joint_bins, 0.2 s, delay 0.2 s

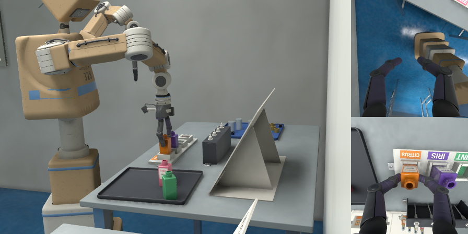R joints 100 16 -113 97 -68 7 103, 385 -159 929, -1 0 -100, 39 92 0, 30, tips 0 -23 146, 0 24 146. L joints 153 52 -127 136 -77 36 -104, 269 334 1122, 0 0 -100, 0 -100 0, 34, tips 0 26 146, 0 -25 147. Torso joints 557. Base. Camera 360 -1686 1357, 4 98 -21, 100 -6 -5

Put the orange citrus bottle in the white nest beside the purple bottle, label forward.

128 128 128 128 128 128 128 34 128 119 132 128 142 133 128 128 128 128 128 128 128 70 128 128 128 128 128 128 128 128 128 128
